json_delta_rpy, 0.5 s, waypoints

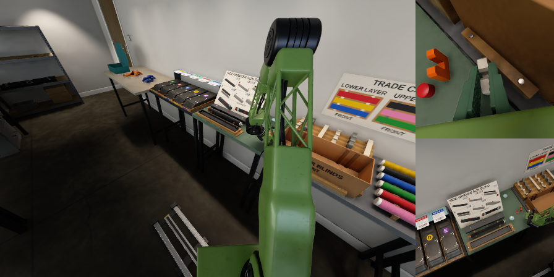R 748 -289 929, 13 -75 -65, -99 -17 0, 13. Base. Camera 25 191 1558, 77 -3 -63, -4 -100 0

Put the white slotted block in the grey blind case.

{"arm": {"position": {"x": 27.8, "y": 38.0, "z": 38.7}, "rotation": {"roll": 0.4, "pitch": -1.4, "yaw": 5.6}, "grip": 0.09}}
